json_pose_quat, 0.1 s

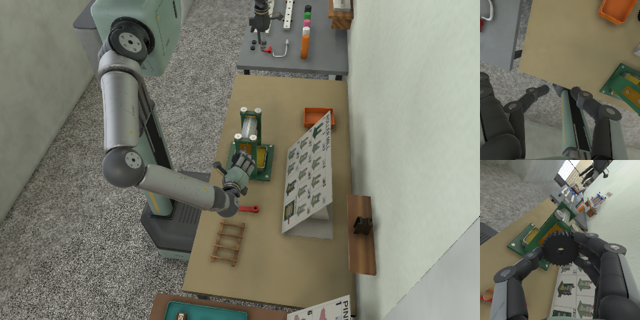R 388 -251 250, 1 96 -30, 69 21 69, 53, tips 0 -34 145, 23 28 146, 0 36 147, -23 29 146. L 391 364 324, 0 -1 -100, 32 -95 0, 34, tips 0 27 145, 23 -103 129, 0 -25 147, -23 -101 131. Base. Camera 563 -1037 1277, -13 61 -78, 99 16 -5
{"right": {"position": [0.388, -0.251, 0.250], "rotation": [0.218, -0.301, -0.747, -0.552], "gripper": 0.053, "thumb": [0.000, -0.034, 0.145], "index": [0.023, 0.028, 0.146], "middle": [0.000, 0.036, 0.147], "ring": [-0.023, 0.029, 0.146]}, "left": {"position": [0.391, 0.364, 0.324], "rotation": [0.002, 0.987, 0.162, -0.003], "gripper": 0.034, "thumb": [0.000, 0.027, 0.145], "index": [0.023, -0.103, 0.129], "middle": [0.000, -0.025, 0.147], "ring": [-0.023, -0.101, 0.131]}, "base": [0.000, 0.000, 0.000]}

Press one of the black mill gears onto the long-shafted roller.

{"right": {"position": [0.388, -0.251, 0.194], "rotation": [0.281, -0.331, -0.684, -0.586], "gripper": 0.038, "thumb": [0.000, -0.005, 0.135], "index": [0.023, 0.016, 0.143], "middle": [0.000, 0.011, 0.142], "ring": [-0.023, 0.015, 0.143]}, "left": {"position": [0.391, 0.365, 0.324], "thumb": [0.000, 0.028, 0.144], "ring": [-0.023, -0.103, 0.129]}}
